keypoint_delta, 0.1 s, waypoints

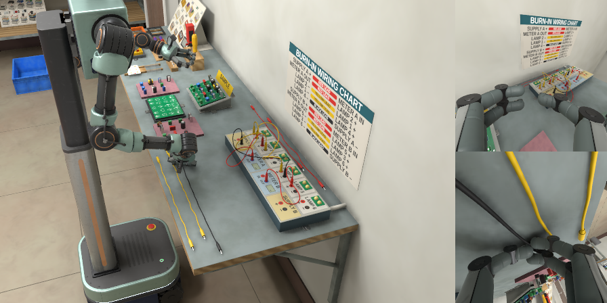R -195 1192 1555, -20 81 55, -96 -28 6, 0, tips 0 -6 127, 12 7 129, -12 0 127. L -147 874 1852, 91 33 -25, -26 0 -96, 18, tips 0 18 130, 12 -17 130, -12 -17 130. Base. Camera 1197, 0 59 81, 100 0 0

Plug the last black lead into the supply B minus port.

R500478498501499501501499501t500509494i500489496m500495498 L500500499499500496501499505t500501499i500500500m500500500 B500500500
